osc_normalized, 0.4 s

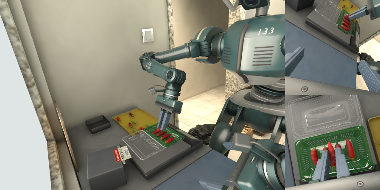R 438 -139 92, 44 0 -90, -1 -100 0, 13. L 485 147 131, -5 -85 -52, -94 -14 32, 110. Base. Camera 780 341 438, -47 -82 -32, -84 52 -12

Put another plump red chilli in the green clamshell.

[0.012, 0.000, -0.094, 0.000, 0.000, 0.000, 0.81, 0.000, 0.000, 0.000, 0.000, 0.000, 0.000, -1.00, 0.000, 0.000, 0.000]
